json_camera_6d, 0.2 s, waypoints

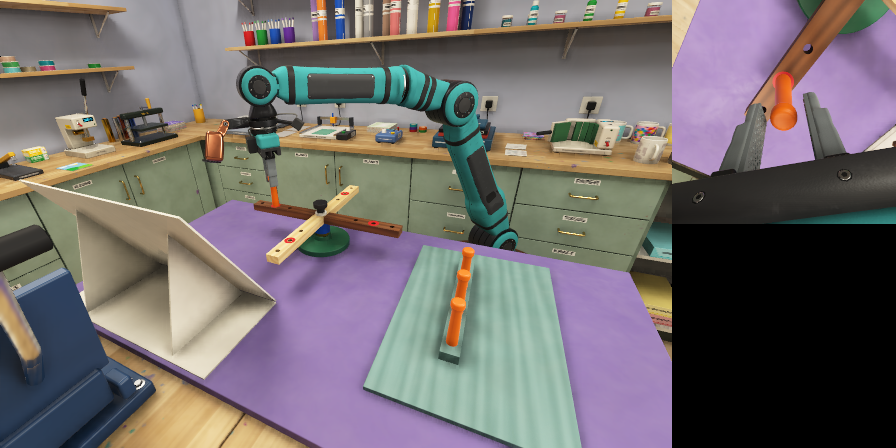R -166 -115 833, 6 89 46, 38 41 -83, 34. Camera 440, -5 -88 -47
{"arm": {"position": [-0.166, -0.115, 0.833], "rotation": [0.924, -0.225, 0.310, 0.377, 0.406, -0.832], "gripper": 0.034}}

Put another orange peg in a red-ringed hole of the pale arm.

{"arm": {"position": [-0.167, -0.125, 0.828], "rotation": [0.924, -0.224, 0.310, 0.377, 0.406, -0.832], "gripper": 0.034}}
